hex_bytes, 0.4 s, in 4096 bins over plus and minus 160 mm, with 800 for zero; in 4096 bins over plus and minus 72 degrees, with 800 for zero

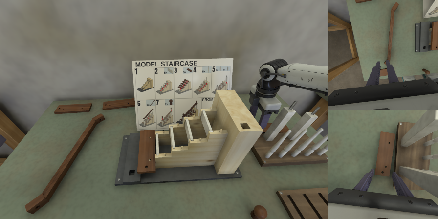R 400 480 437, 17 99 -2, -3 -1 -100, 67. L -404 283 203, 0 100 0, 100 0 8, 22. Base. Head -5 42. Camera 1236, 0 67 74, 100 0 0

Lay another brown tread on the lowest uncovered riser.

7FE7EE814800800800797800800800800800800D42800800800800800
